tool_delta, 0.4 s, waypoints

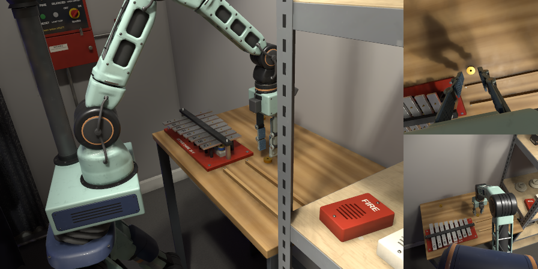R 148 522 951, 0 100 0, 48 0 -88, 43. Base. Camera 577, -4 44 90, 99 10 0

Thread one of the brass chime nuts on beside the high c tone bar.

R500500526500500501500
